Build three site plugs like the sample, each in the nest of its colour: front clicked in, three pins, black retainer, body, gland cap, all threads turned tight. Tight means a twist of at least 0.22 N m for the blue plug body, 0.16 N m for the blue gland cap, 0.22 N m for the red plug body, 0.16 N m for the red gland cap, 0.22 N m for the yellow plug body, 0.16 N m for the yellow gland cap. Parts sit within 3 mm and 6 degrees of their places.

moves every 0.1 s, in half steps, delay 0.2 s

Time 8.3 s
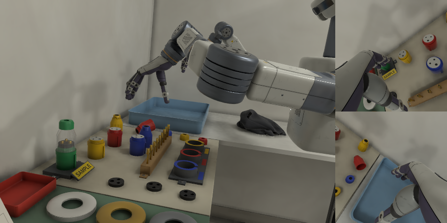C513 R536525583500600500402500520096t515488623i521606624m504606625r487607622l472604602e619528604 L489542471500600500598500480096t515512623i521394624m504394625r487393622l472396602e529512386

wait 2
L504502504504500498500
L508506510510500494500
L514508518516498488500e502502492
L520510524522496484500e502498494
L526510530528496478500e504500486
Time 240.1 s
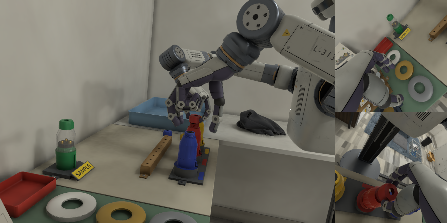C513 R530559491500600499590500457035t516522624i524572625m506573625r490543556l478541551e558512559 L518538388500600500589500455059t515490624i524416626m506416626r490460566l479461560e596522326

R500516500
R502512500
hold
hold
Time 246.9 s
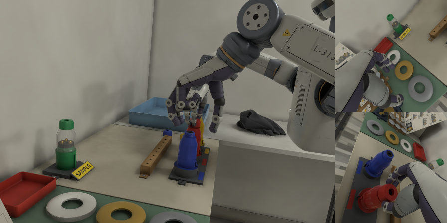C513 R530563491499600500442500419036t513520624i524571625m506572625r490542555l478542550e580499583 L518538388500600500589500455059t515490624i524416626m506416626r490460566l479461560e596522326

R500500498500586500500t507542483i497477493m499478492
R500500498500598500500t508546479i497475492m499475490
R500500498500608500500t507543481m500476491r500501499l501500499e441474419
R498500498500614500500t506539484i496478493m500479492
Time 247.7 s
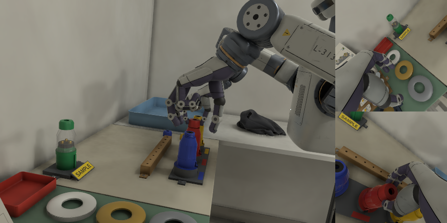C513 R530563491499600500407499538033t514523624i524571625m505572625r490543556l478542551e567489562 L518538388500600500589500455059t515490624i524416626m506416626r490460566l479461560e596522326

R500500500500512498500t500499500i501501500m500501500r500500501
R500502500502478498500t500497500i501503500m500503500
R500500498502446498500t500495500i500505500m500505500l500500501e522502542
R500500500500416498500t501494500i499506500m500506500r500498504l500499503
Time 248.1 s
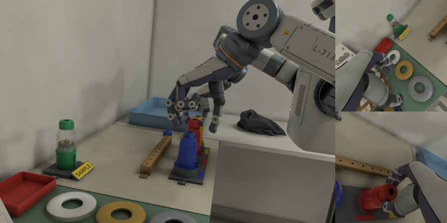C513 R530563491499600501418499557037t514520624i525572626m505573626r490543556l478542551e562488554 L518538388500600500589500455059t515490624i524416626m506416626r490460566l479461560e596522326

R502500502500394500500t501497500i499502500m501503500r500499504e555518596
R502500502500386500500t501500500m501499500r500500504l501498505
R502498502500388500500r500500504l500499503e563522589
R500500500498400500500l500500503e553510562
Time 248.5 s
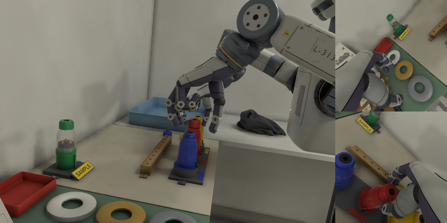C513 R530563491500600501400500500047t515515624i524577626m506579626r490542560l478541554e569490567 L518538388500600500589500455059t515490624i524416626m506416626r490460566l479461560e596522326

R498498500498414500500l500500503
R498498500498422500500r500500502l500500502
R498500500498424500500
R498500500498426500500r500499501l500500501e498562522
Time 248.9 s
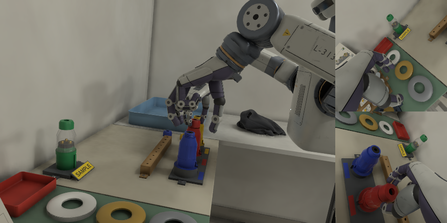C513 R531563491500600501422500437045t515517624i524577626m506576626r490541564l478540558e579493579 L518538388500600500589500455059t515490624i524416626m506416626r490460566l479461560e596522326

R496500500500426500500r500499501e484590516
R498502502502418500500t500501500e472612504
R500502502502404500500l501499501e460602482
R500502500500396500500r500500501
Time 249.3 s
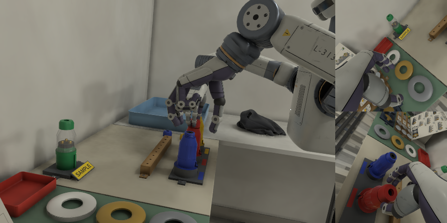C513 R530563491500600500457500410045t515517624i524577626m506576626r490541565l478540559e579504584 L518538388500600500589500455059t515490624i524416626m506416626r490460566l479461560e596522326

R500500498500388500500
R500498498500384500500e435520425
R500500498500382500500
R500500498502392500500t500505500i500494500m500495500e445498418
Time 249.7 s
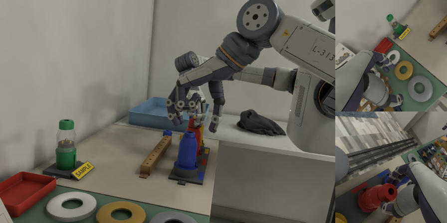C513 R530563491500600500536500407044t515517624i524577626m506576626r490540566l479539560e570520577 L518538388500600500589500455059t515490624i524416626m506416626r490460566l479461560e595523326

R500504500502414500500
R498500500502442502500t501500500i499494500m500494500
R500500500502472502500t500510498i499496499m500496498r500500499l500500499
Rt501530491i498486496m499487495r500500497l500500498
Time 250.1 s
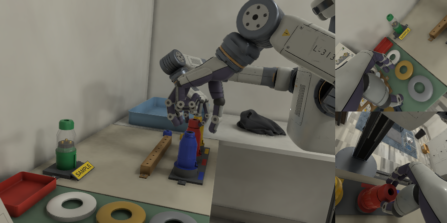C513 R530563491500600499587499451038t516519625i524572626m506573626r490540566l479539560e559521562 L518538388500600500589500455059t515490624i524416626m506416626r490460566l479461560e596522326

Rt504548479i497477492m499480491l501500497
Rt505550476i497475491m499477490r500500497
R500500500502504500500i497474491m499476490r500500497l501501497
R500500498500526500500t504546479i498475492m499477491
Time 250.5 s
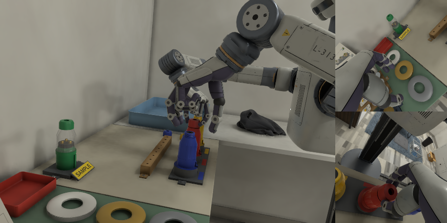C513 R530563491500600500591500458034t516522624i523571625m506571625r490540564l479539558e557521559 L518538388500600500589500455059t515490624i524416626m506416626r490460566l479461560e596522326

R500500498500552500500t503541483i498478493m500480492r500500497l500500498e524494538
R500500500500582500500t501534488i498483495m501484494r500500497l500500498
R500500500500604502500t501526493i498487497m502489497l500500498
R500500500500616502500t500518496i498491498m501492498r500501497l500501498e561490581
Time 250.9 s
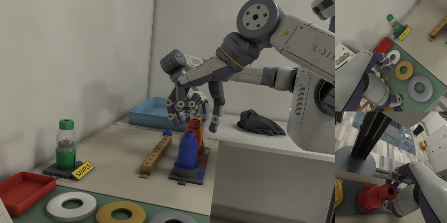C513 R530563491500600501578501437033t515522624i525570625m505570625r491540560l479539555e559521563 L518538388500600500589500455059t515490624i524416626m506416626r490460566l479461560e596522326

R500500500498616500500t500509498i499495499m501496499l500501498
R498500500498612500500t501508499i499497500m500497500l500501498e559462561
R498500498498606502500t502510498i499496499m500496499r499501499l500501499e552422540
R500500498498594502500t502517497i498492499m500492498r499502500e542390518
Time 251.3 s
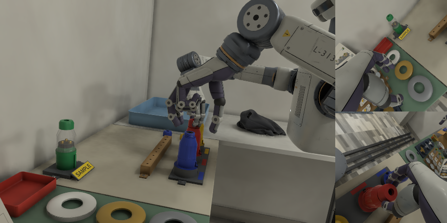C513 R530563491500600501510501400036t513520624i525571625m506572625r491541557l479540552e571519578 L518538388500600500589500455059t515490624i524416626m506416626r490460566l479461560e595523326

R500500500498584500500t503527493i498487497m500487496e530394498
R500500500498576500500t504535488i497483495m499484494r500501500
R500500498500574498500t505533489r500500499e502458486
R500500498500578498500t505531490i497485496m500485495
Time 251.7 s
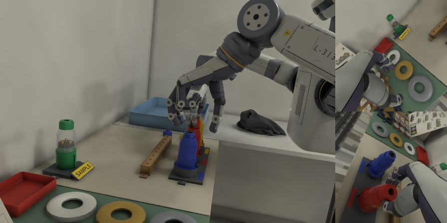C513 R530563491500600501448501414035t514521624i524570626m506572625r490543557l478541552e579500583 L518538388500600500589500455059t515490624i524416626m506416626r490460566l479461560e596522326

R498500500500582500500l500501499
R500500500500590500500t505529491m500486495r500501499
R500500498500602500500t504526493i498487497m500488496e453474436
R498500498500612500500t503521495i498489497m500490497
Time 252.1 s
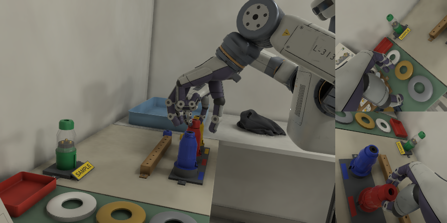C513 R530563491500600501411501454034t514522624i524571625m506572625r490542556l478542551e579493579 L518538388500600500589500455059t515490624i524416626m506416626r490460566l479461560e596522326

R498500498502616500500t503519495i499490497m500491497e437472397
R500502498502606500500t503518496i499491498m500492498
R500500500502588500500t503517496
R500500500500562500500t502509499i499496499m500496499e472494444
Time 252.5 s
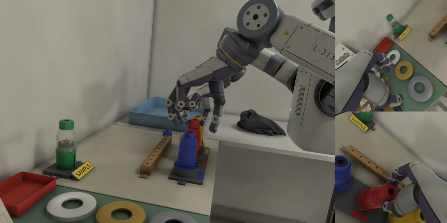C513 R530563491500600500404500528035t514521624i524570625m506572625r490543556l478542551e568488564 L518538388500600500589500455059t515490624i524416626m506416626r490460566l479461560e596522326

R500500500500532498500t501500500i499500500m500499500
R500500498502498498500t500498500i500502500m500502500
R500502498502464498500t500496500i500504500m500504500
R500502500500432498500t500496500i500504500m500504500
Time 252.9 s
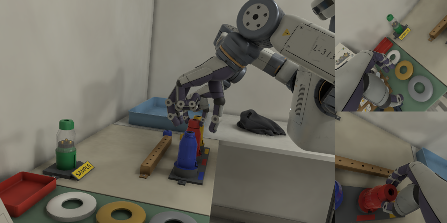C513 R530563491500600500420500559037t514519624i524571625m506572626r490543556l478542551e563487553 L518538388500600500589500455059t515490624i524416626m506416626r490460566l479461560e596522326

R502500502500406498500m500503500e545516588
R502498502500392500500t501499500m500501500r500498503l500498503e557520597
R502498502498386500500t501501500r500499503l500499503
R500498500498392500500r500498507l501498506e559518579
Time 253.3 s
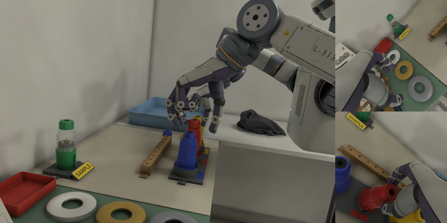C513 R530563491501600501401501512045t514516624i524576625m506577626r490543556l478542551e567489563 L518538388500600500589500455059t515490624i524416626m506416626r490460566l479461560e596522326

R500500500498406500500t501501500r500500504l500500504e546506550
R498498500498416502500r500499503l500500503
R498500500498422500500r500500502l500500502
R496498500498426500500e504540520
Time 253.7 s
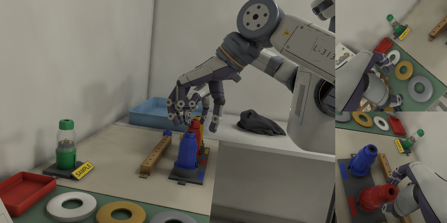C513 R530563491501600502417501444044t515517624i524576625m506577626r490541562l478540556e578492578 L518538388500600500589500455059t515490624i524416626m506416626r490460566l479461560e596522326

R496498500498426502500r500500502e492570518
R498500500500422502500r500500502l500500501e482602516
R500502502500412500500e468614498
R500502502500402500500r500499501
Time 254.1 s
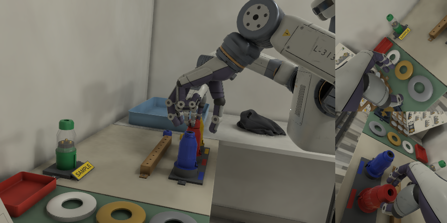C513 R530563491500600501456501410044t515517624i524576625m506577626r490541564l478540558e580500583 L518538388500600500589500455059t515490624i524416626m506416626r490460566l479461560e596522326

R500502500500392500500r500499501l501499501
R500500498500388500500
R500500498502382500500
R500500498502384500500t500505500i500495500m501495500e437508413
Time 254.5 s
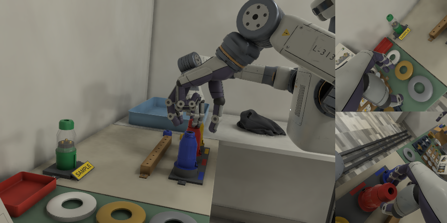C513 R530563491500600500524500403044t515517624i524576625m506577626r490540566l478539559e572518579 L518538388500600500589500455059t515490624i524416626m506416626r490460566l479461560e595522326

R500500498502400500500
R500502500502422500500t500505500i500495500m500495500
R500502500502454500500t500507499i499496499m500497499
Rt502527492i498487496m499488495r500500498l500500498
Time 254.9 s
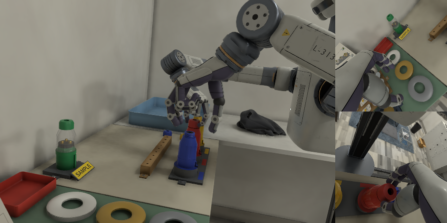C513 R530563491500600500584500445038t515519625i524573626m507573626r490540566l479539560e560521563 L518538388500600500589500455059t515490624i524416626m506416626r490460566l479461560e596522326

Rt504545481i497477493m499479491r500500497
Rt505550475i497474491m499476489l501500497
Rt505549475i497472490m500475489r500500497
R502500500500510500500t504546478i497474491m500477490r500500497l501501497
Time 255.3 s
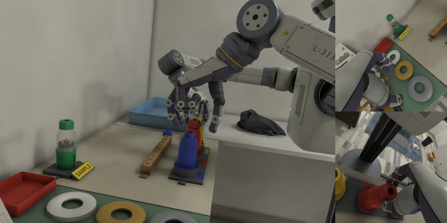C513 R530563491500600500590500457034t516523624i524572625m505571625r490540564l479539558e557521559 L518538388500600500589500455059t515490624i524416626m506416626r490460566l479461560e596522326

R502500500500534500500t503541482i497477493m500479492r500500497e514496528
R502500502500564500500t502535487i497481495m500483494r500500497l500500498
R500500500500592502500t502527492i498485497m501487496r500500497l500500498e545496570
R500500500500610502500t502519495i499489498m501490497l500500498
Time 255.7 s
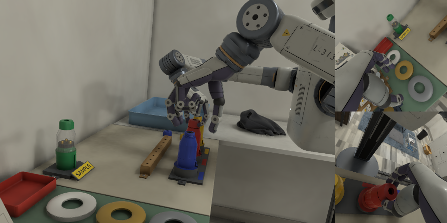C513 R530563491500600501583500444033t515523624i524572625m505571625r490540561l479540555e558521561 L518538388500600500589500455059t515490624i524416626m506416626r490460566l479461560e596522326

R500500500498616500500t502513498i499492499m500493499r500501497l500501498e567482585
R500500502498616500500t502510498i499494499m500495499l500501498
R500500502498606502500e558454555
R500500500498600502500t502515497i498492498m500493498r499501499l500501499
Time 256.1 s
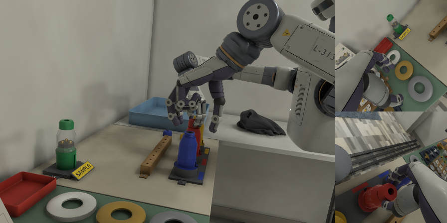C513 R530563491500600501521501402035t514521624i525571626m506572625r491540557l479540552e569519576 L518538388500600500589500455059t515490624i524416626m506416626r490460566l479461560e596522326

R500500500498590500500t503521495i498489498m500490497r499502500e536440522
R502500500500584500500t504530491i497485496m500486495
R502500500500582500500t505532490i498484496m500485495r500502500
R502500500500580500500r500501499e498454486
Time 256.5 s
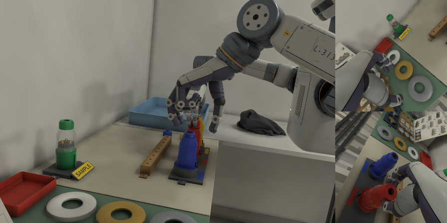C513 R530563491500600500455500411035t514521624i524571625m506572625r490542556l478541551e578510584 L518538388500600500589500455059t515490624i524416626m506416626r490460566l479461560e596522326

R502500500500578498500t505529491
R502500498500582498500t505527492i497485496m500486495
R502500498500594500500t505525493i497486497m500487496e456476448
R502500498502606500500t505521495i497488497m500489497
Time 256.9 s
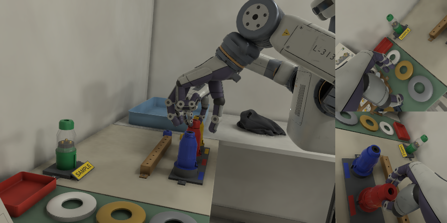C513 R530563491500600500415500448034t514522624i525571625m506572625r490543556l478542551e579500582 L518538388500600500589500455059t515490624i524416626m506416626r490460566l479461560e596522326

R502502498502614500500t505520495i498489497m500490497e433470405
R500502498502614498500t504518495
R500500498502598498500m500491497
R500500498502576498500t503514497i498492498m500493498e461494430
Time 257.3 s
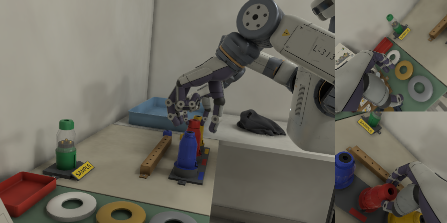C513 R530563491499600499402500519035t515522624i524572625m506572625r490543556l478542551e569495570 L518538388500600500589500455059t515490624i524416626m506416626r490460566l479461560e596522326

R502500498502546500500t501505500i499497500m500498500
R502500498502514500500t500499500i500502500m500501500
R502500498500480498500t500498500i500504500m500504500
R500500498500450498500t500496500i500505500m500505500
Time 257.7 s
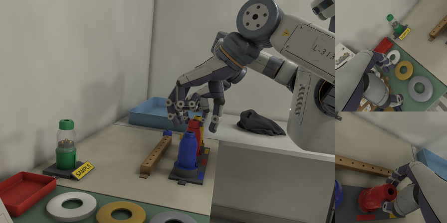C513 R530563491499600500420499559036t514521624i524572626m506572625r490543556l478542551e561494556 L518538388500600500589500455059t515490624i524416626m506416626r490460566l479461560e596522326

R500500500500418498500e539508570
R500500502500396500500t500497500i500501500m500501500r500499501l500499501
R502500502500386500500t501499500r500499502l501497503e565522595
R502500502500388500500t501500500r500498506l500498505
